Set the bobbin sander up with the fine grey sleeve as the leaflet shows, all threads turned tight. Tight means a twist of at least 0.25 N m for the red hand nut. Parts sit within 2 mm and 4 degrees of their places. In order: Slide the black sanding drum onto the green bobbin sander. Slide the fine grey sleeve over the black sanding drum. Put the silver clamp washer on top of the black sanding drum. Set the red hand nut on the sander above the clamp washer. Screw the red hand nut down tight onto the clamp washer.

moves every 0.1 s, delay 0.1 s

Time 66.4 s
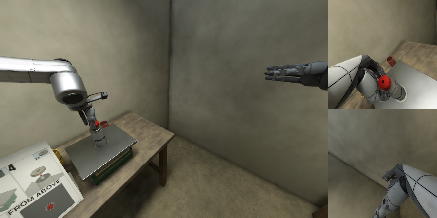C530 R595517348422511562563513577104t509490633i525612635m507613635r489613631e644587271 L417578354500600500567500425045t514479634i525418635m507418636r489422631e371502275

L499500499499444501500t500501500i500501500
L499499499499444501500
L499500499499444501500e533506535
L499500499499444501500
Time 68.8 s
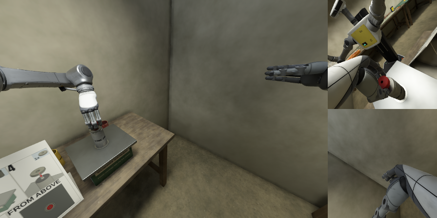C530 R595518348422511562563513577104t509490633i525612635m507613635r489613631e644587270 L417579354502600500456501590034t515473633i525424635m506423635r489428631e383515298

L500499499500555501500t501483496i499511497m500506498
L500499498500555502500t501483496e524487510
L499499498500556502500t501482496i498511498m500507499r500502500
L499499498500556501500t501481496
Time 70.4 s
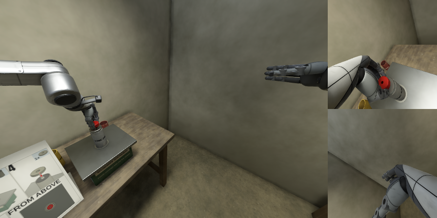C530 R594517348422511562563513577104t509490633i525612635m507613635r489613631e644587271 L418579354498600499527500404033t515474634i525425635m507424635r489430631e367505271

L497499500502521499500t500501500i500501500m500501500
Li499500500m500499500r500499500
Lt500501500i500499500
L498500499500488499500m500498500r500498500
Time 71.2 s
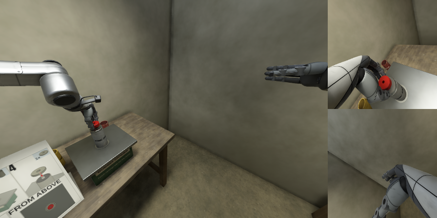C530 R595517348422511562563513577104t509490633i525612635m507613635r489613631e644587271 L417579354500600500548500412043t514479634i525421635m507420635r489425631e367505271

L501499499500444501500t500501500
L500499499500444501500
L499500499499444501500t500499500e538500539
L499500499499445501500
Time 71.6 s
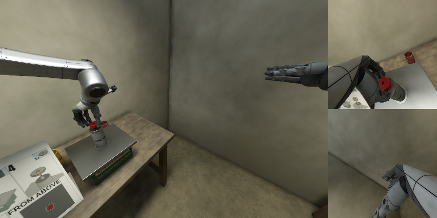C530 R595518348422511562563513577104t509490633i525612635m507613635r489613631e644587271 L417579354500600500597500477047t513481634i525418635m507418635r489418632e382500288

L500499499499445501500
L500500499499445501500
L499500499499444500500e514518522
L498501499500444500500
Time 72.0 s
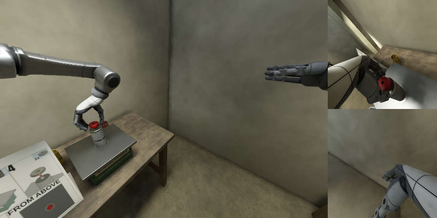C530 R595518347422511562563513577104t509490633i525612635m507613635r489613631e644587270 L417578354500600499583501556046t514480634i525418635m507418635r489417632e393504300

L499500498500444500500
L499500498500445500500
L498500499500445499500e488516501
L498500499500445499500
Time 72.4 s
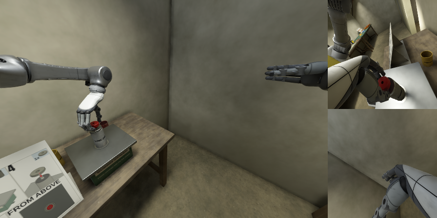C530 R595517347422511562563513577104t509490633i525612635m507613635r489613631e644587270 L417579354500600499514501599046t514480634i525418635m507418635r489417632e393512304

L499500498500444499500
L499499498500444499500t501497500i500503500m500503500r500503500
L498499498500445499500t501495500i500505500m500505500r500505500e469500471
L498499499500455498500t501495500i500505500m500505500r500505500
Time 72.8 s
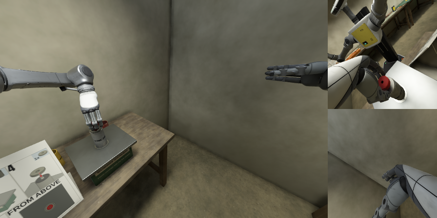C530 R595517347422511562563513577104t509490633i525612635m507613635r489613631e644587270 L417579354500600500437500578043t514478634i525420635m507420635r489419632e383515298

L499499499500476498500t501495500i500505500m500505500r500505500
Lt501496500i500501500m500500499r500505500
Lt500498500i499502500m500501500r500505500
Lt501491498i499505499m500504499
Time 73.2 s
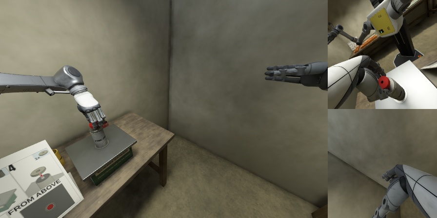C530 R595518348422511562563513577104t509490633i525612635m507613635r489613631e644587271 L417579354501600499416501555036t514475634i525423636m507422635r489426632e376514291

L499499499501510500500t501484496i499510498m500507499
L499499499501531500500t501481495i499512497m500507498
L500500499500548500500t501481495i499514497m500509498r500501500e531502531
L500500499500555500500t501481495r500502500
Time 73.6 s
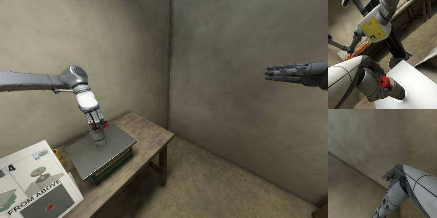C530 R595517348422511562563513577104t509490633i525612635m507613635r489613631e644587271 L417579354502600500437501577033t515473634i525424635m507422636r489428631e379515295

L500499498500555501500t501481495
L500499498500555501500t501481495
L499500499500556501500t501480495i498511497m500507498e524487510
L499499498500555502500t501480495
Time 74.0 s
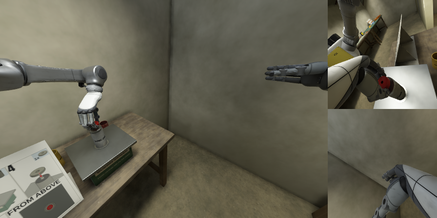C530 R595518347422511562563513577104t509490633i525612635m507613635r489613631e644587270 L417579354502600499514500599033t515473634i526425635m507423636r489430631e390514303

L499499498500555502500t501480494
L499500498500555501500t501479494
L498499498500555500500t501479494e497482486
L498499498501555500500t501479494
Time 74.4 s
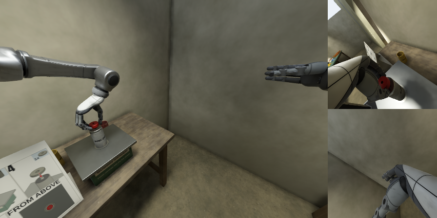C530 R594518347422511562563513577104t509490633i525612635m507613635r489613631e644587270 L417579354500600498583501556033t515474634i525426635m507424635r489430631e394506302

L498499498501555501500t501479494
L498499498501555500500t501479494
L498499498500555500500t501479495e472494469
L498499498501555500500t501479495
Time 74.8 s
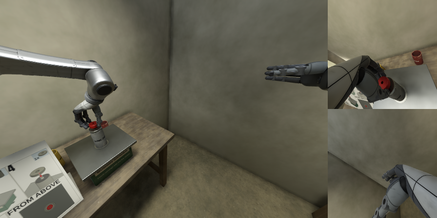C530 R594518347422511562563513577104t509490633i525612635m507613635r489613631e644587270 L417579354499600499597500476033t514475634i525426635m507424635r489430631e386501292

L498499498501554499500t501478495
L497499498500555499500t501478494m500505498e461514458
L497499498501555499500t501478495
L498500498501555498500t501478495
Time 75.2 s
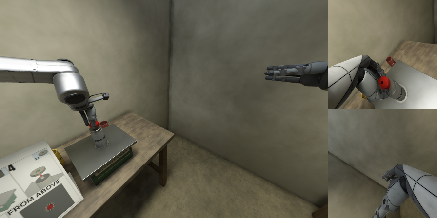C530 R594517348422511562563513577104t509490633i525612635m507613635r489613631e644587271 L417579354498600499548500412033t514474634i525426635m507424635r489430631e371503276

L497499499501544498500t501488498i499505499m500503499
L497499500502523498500t500499500i500501500m500501500
Lt500501500i500501500m500501500r500499500
Lt500501500i500500499m500499500
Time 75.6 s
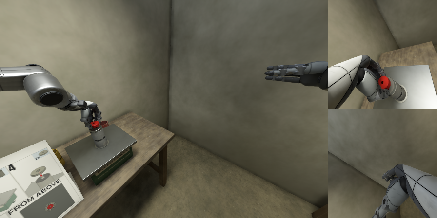C530 R595517348422511562563513577104t509490633i525612635m507613635r489613631e644587271 L417579354498600501498501400036t514476635i525425635m507424635r489430631e361511265

L498500499500490499500i500499500r500498500e505493505
L498500498499469499500t500500499m500498500r500498500
L500499499500452500500t499504499i499496500m500496500r500495500
L502498500501446501500i499495500m500496500r500492500e536477541
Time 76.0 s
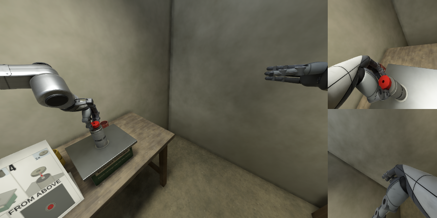C530 R595517348422511562563513577104t509490633i525612635m507613635r489613631e644587271 L417579354500600500528500404038t514477634i525423635m507422635r489428631e364508267

L501498500500444501500t500503500r500491500
L500499499500444501500i500498500
L500499499500444501500e542493542
L500499499499444501500t500499500
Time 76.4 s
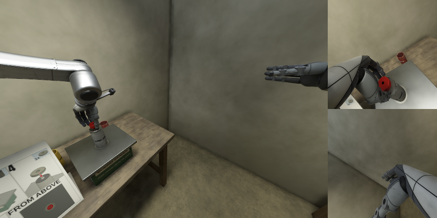C530 R595518348422511562563513577104t509490633i525612635m507613635r489613631e644587271 L417579354500600500590500455047t513481634i525418635m507419635r489418632e378501283

L500499499499445501500
L500500499499445501500e527511531
L499501498499445500500e522512526
L499500499500444500500e520509521
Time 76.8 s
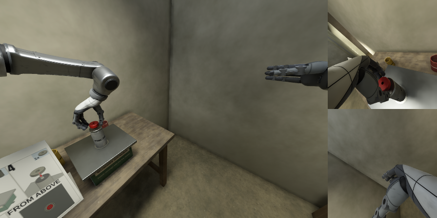C530 R595517348422511562563513577104t509490633i525612635m507613635r489613631e644586270 L417578354500600499593501536046t514480634i525418635m507419635r489418632e391502297

L499500499500444500500
L500500499500444500500e502518513
L499501499500445499500
L498500499500445499500
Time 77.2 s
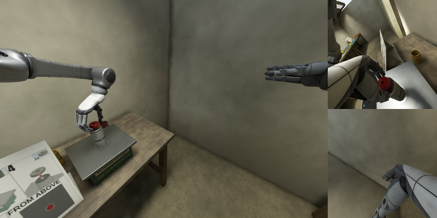C530 R595518347422511562563513577104t509490633i525612635m507613635r489613631e644587270 L417579354499600499536501593046t514480634i525418635m507419635r489418632e396507304

L498500498500444499500
L499500498500444499500
L499499499500444499500t500498500i500502500m500503500r500503500
L498499499501444499500t501496500i500506500m500505500r500505500
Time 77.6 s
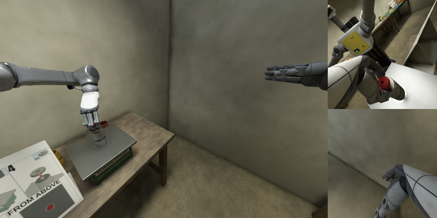C530 R595518347422511562563513577104t509490633i525612635m507613635r489613631e644587270 L417579354500600499456501590046t514480634i525418635m507419635r489418632e387514301

L498499498501453498500t501496500i500505500m500505500r500505500e472499472
L499499498500474498500t501496500i500505500m500505500r500505500
Lt501497500i500499500m500500499r500505500
Lt500497500m500500499
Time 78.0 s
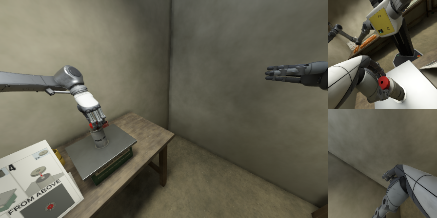C530 R595517348422511562563513577104t509490633i525612635m507613635r489613631e644587271 L417579354500600499416501554037t514476634i525424635m507422636r489425632e377513291

Lt500496499i500504499m499503499r500504500
Lt501489498i499509499m499507499
Lt501482495i499513497m500509498
Lt501482495
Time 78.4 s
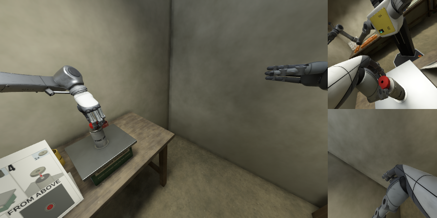C530 R595517348422511562563513577104t509490633i525612635m507613635r489613631e644587271 L417579354501600499416501554034t515474634i525424635m506423635r489429632e376513291

Lt501481495i499512497m500508498r500501500
L500498498t501482496
Lt501482496
Lt501481495
L499499499501501500500t501481495i499511498
L499499499501519500500t501481495
L499499499500541500500t501481495
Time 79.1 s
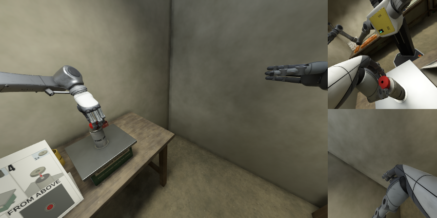C530 R595517347422511562563513577104t509490633i525612635m507613635r489613631e644587271 L417579354501600500418501557033t515473634i525425635m506423636r489430631e376513291

L500499499499552500500t501481495e533502532
L500499499500555500500t501482495i498511497
L500499499500555501500t501481495
L500499498500555501500t501482495
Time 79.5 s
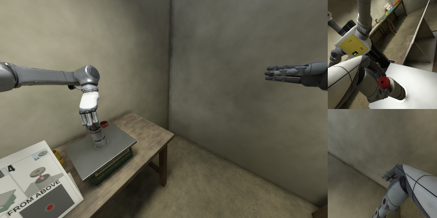C530 R595518347422511562563514577104t509490633i525612635m507613635r489613631e644587270 L417579354502600500481501598033t515474634i525425635m506424636r489430631e387514301

L500499498500555501500t501481495e522486507
L500499498500556501500t501481495
L499499498501556501500t501480495
L499499498501555501500t500481495m500506498e502481489
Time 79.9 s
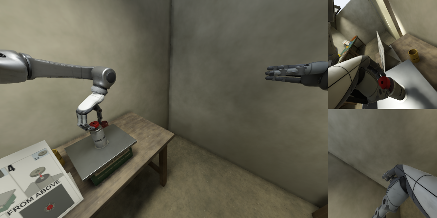C530 R595518347422511562563514577104t509490633i525612635m507613635r489613631e644587270 L417579354501600499560501580033t515474634i525425635m506424635r489430631e394508303

L499499498500555501500t500481495
L499499498500555501500t500481495
L499499498501555500500t500480495
L499499498501555500500t500480495e475491471
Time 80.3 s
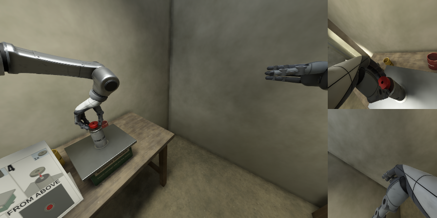C530 R594517347422511562563513577104t509490633i525612635m507613635r489613631e644587270 L417579354499600499599501510033t514474634i525426635m506424635r489430631e391501296

L498499498500556500500t500480495
L498499498500556500500t500480495
L498499498501555499500t500480495e461510460
L498499498501555499500t500480495
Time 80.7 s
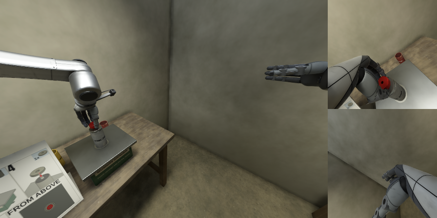C530 R594517348422511562563513577104t509490633i525612635m507613635r489613631e644587271 L417579354498600499574500433033t514475634i525426635m506425635r489430631e378500283

L498499498501556499500t500480495
L498499498500554499500t500483496i499508498m501505499
L498499499501537499500t500493499i500504500m500502500e480516477
L498499499502515498500t500501500i500501500m500501500
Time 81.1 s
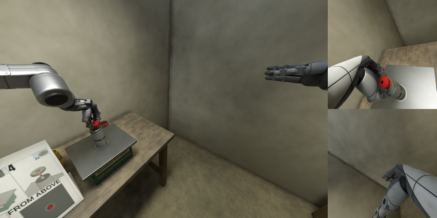C530 R595517348422511562563513577104t509490633i525612635m507613635r489613631e644587271 L418579354498600499505500400034t515474634i525425635m507424636r489430631e363508267

Lt500501500i499500500m499500500r500499500
L498499499500499499500t500501500i499499500m500499500r500498500
L499500499500482499500r500498500
L499500499500461499500t500502500i500498500m500497500r500497500
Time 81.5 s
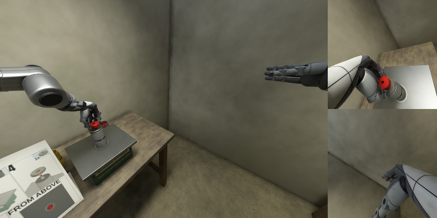C530 R595518348422511562563513577104t509490633i525612635m507613635r489613631e644587271 L417579354499600500503500400038t514477634i525423636m506423636r489429631e361510264

L500499499500449500500t499504499i500496499m500495499r500494500e532477536
L501498500500446501500t499503500i500495499r500492500
L501498500500445502500i500497500r500492500
L500499499500444501500e544488544
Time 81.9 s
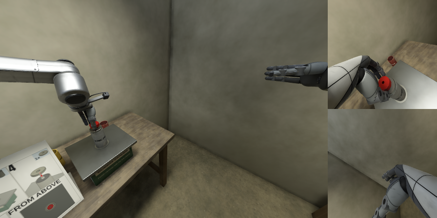C530 R595518348422511562563513577104t509490633i525612635m507613635r489613631e644587271 L417579354500600500570500428046t514480634i525418635m506418635r489421632e372502276

L500500499499444501500
L500499499499444501500
L500500499499444501500
L499500499499445501500e525512529
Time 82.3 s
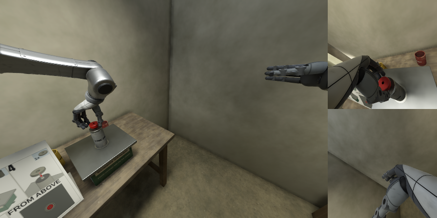C530 R595518348422511562563513577104t509490633i525612635m507613635r489613631e644587270 L417579354500600500600500504046t514480634i525418635m506418635r489418632e388500292

L499501499499445501500
L500500499500445500500
L499500499500445500500
L499500499500445500500e498519510
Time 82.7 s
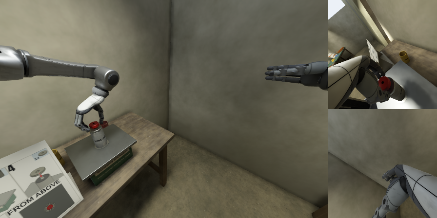C530 R595518347422511562563513577104t509490633i525612635m507613635r489613631e644587270 L417579354500600499565501576046t514480634i525418635m506418635r489418632e395506302

L499501499500445499500
L499500498500445499500
L498500498500445499500e480512492
L498500499500444499500t500498500i500501500r500501500
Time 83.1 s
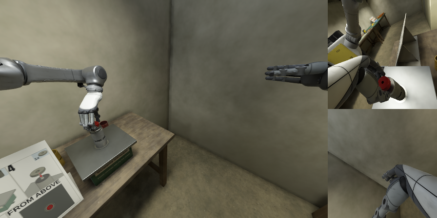C530 R595518347422511562563513577104t509490633i525612635m507613635r489613631e644587270 L417579354500600499487501599046t514480634i525418635m506418635r489418632e391513303

L499499499500444499500t501495500i500504500m500504500r500505500
L499499498500445499500t501494500i500505500m500507500
L499499498500461498500i500505500m500504500r500505500e477498476
L499499498501482498500t500501500i500505500m500504500r500505500
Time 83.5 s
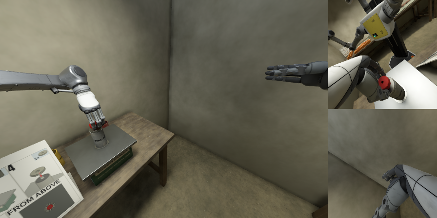C530 R595517347422511562563513577104t509490633i525612635m507613635r489613631e644587270 L417579354500600499420500561037t514476634i525422635m506423635r489423632e379514294

Lt500498500i500501500m501500500r500505500
Lt501490498i500504499m500503499
Lt501484497i499506498m500503499
Lt501488497i499505498
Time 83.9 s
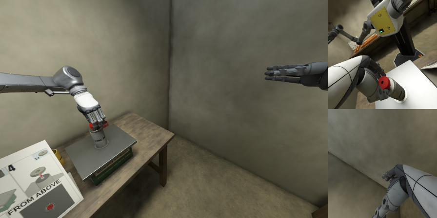C530 R595518348422511562563513577104t509490633i525612635m507613635r489613631e644587270 L417579354501600500416501554035t514475634i525424635m507423635r489428632e376513290

L500499499500507500500t501487497i499507498m500504499
L500499499500528500500t501488497
L500499499500547500500t501487497i499508499m500505499r500501500
L501499499500554500500t501485496i499509498m500506498e534501531
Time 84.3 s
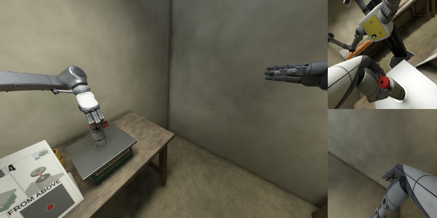C530 R595517348422511562563513577104t509490633i525612635m507613635r489613631e644587271 L417579354502600500434501575034t515474634i525424635m506423635r489428632e379514294

L501499499500555501500t501483496i499510498m500507498
L500499498500555501500t501481495i499511497
L500499498500555501500t501481496e524489511
L500499498500555501500t501481495i499510498
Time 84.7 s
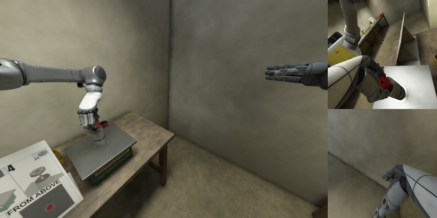C530 R595517347422511562563513577104t509490633i525612635m507613635r489613631e644587270 L417579354502600499510500599034t515474634i525425635m506424635r489429631e390513303

L500499498500556502500t501481495
L499499498500556501500t501480495e506482493
L499499498500556501500t501480495
L499499498501555501500t501480495
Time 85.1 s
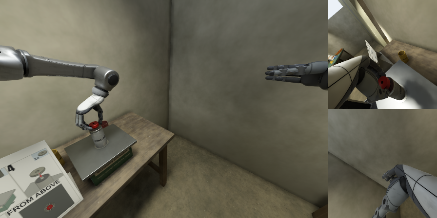C530 R595517347422511562563513577104t509490633i525612635m507613635r489613631e644587270 L417579354501600498581500559034t515474634i525425635m507424635r489429631e394506302

L499499498501555500500t501480495
L498499498500555500500t501480495e479488474
L498499498500555500500t501480495
L498499498501556500500t501480495
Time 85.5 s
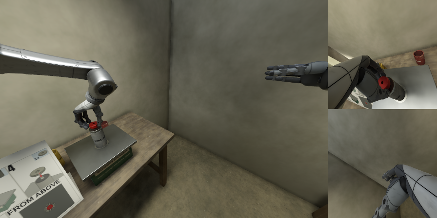C530 R594517347422511562563513577104t509490633i525612635m507613635r489613631e644587271 L417579354499600499598500481034t514474634i525425635m507424635r489429631e388500293

L498499498501556500500t501480495
L498499498501555500500t501480495e462511459
L498499498501555499500t501480495
L498500498500556499500t501480495i499509498
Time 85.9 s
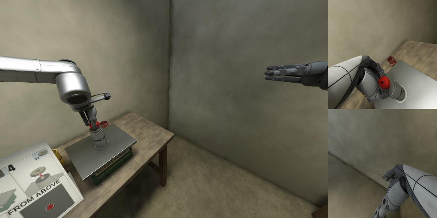C530 R594517348422511562563513577104t509490633i525612635m507613635r489613631e644587271 L418579354498600499552500415034t515474634i525425635m507424635r489429631e373502277

L497499499501549499500t501487497i499506499m500504499
L497499499502528498500t500497500i500502500m500501500
Lt500501500i500500499m500499500e495503493
L498499500500501499500i500499500r500499500
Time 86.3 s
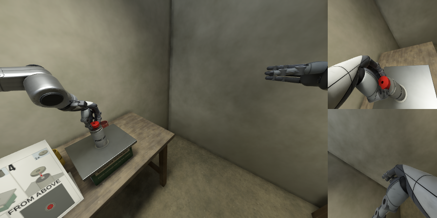C530 R595517348422511562563513577104t509490633i525612635m507613635r489613631e644587271 L418579354499600501499501400035t514475634i525424636m507423635r489429631e361510265

L499500499500494500500t500500499m500499500r500498500
L499500499500474500500t500500499i500499500m500499500r500498500
L499499499500455500500t500503500i500497500m500496500r500496500
L501499500500447500500t499504500i499495500r500493500e535477539
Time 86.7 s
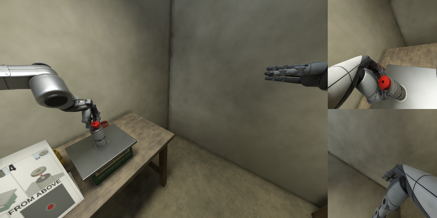C530 R595518348422511562563513577104t509490633i525612635m507613635r489613631e644587271 L417579354500600500524500403039t514477634i525422635m507422635r489427632e363508267

L501499500500445501500i500496500r500491500
L501498499500444502500
L500499499500444502500e542491543
L499500499499445501500
